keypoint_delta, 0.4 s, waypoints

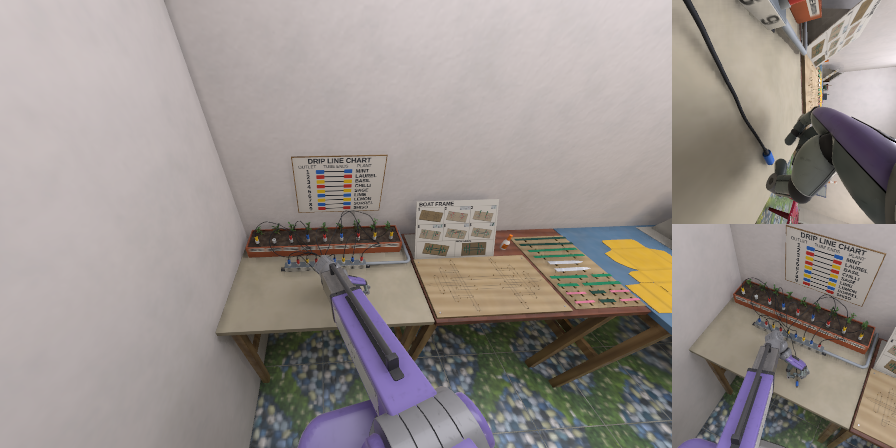R 109 860 518, 30 76 -58, 89 0 45, 9, tips 18 28 104, 18 68 105, 6 37 87, -9 31 78, -18 32 70. Base. Camera 893, 0 64 76, 100 0 0

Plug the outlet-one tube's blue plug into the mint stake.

R510534481502502503494501499t500499500i500500500m500500500r500500500l500500501 B500500500
